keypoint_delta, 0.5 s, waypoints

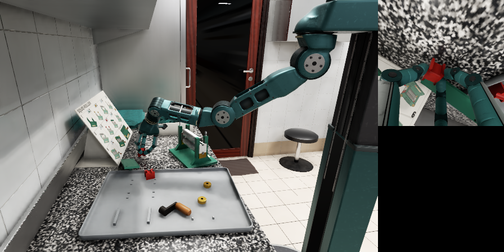R -208 462 968, -28 96 -6, 26 2 -97, 21, tips 0 -33 153, 10 6 153, -10 6 153. Base. Camera 1358, 0 33 94, 100 -1 0

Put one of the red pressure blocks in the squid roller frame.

R564391519461479514451487542t500523491i496497498m505497498 B500500500
